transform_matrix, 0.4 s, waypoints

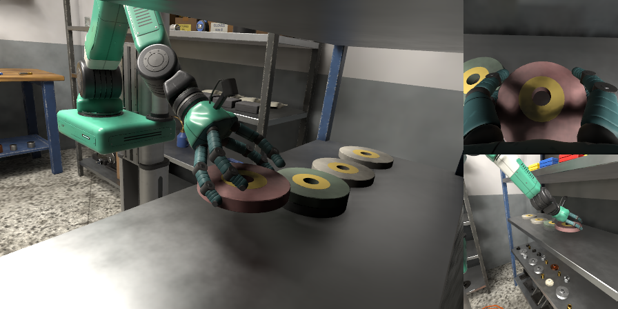R 178 704 87, -8 83 -55, 100 9 0, 102, tips 18 -59 147, 18 59 147, -18 80 140, -18 -78 140. Camera 546 947 272, -74 -59 -32, -64 76 8
matrix: -0.050 0.996 -0.080 0.178 0.551 0.094 0.829 0.704 0.833 -0.003 -0.553 0.087; gripper: 0.102; thumb: 0.018 -0.059 0.147; index: 0.018 0.059 0.147; middle: -0.018 0.080 0.140; ring: -0.018 -0.078 0.140

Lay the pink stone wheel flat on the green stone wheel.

matrix: -0.109 0.979 -0.171 0.017 0.547 0.202 0.812 0.740 0.830 -0.005 -0.558 0.081; index: 0.018 0.060 0.147; middle: -0.018 0.018 0.144; ring: -0.018 -0.018 0.145
